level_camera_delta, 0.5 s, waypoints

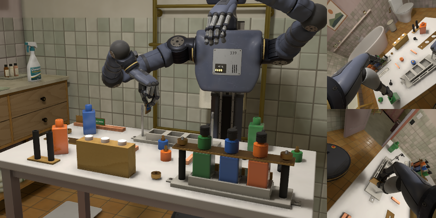R -55 303 1330, -1 100 0, 96 1 -28, 0, tips 16 40 124, 23 54 125, 7 54 125, -10 43 56, -22 42 51. L 170 64 1199, 0 100 0, 54 0 84, 96, tips 15 12 123, 21 -106 124, 4 -106 125, -13 -107 122, -28 -104 102. Base. Camera 1277, 0 24 97, 100 0 0

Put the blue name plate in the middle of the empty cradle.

R558517472500418500501t503520492i499491496m498491495r500500500l500500500 L500500500500500500500t500500500
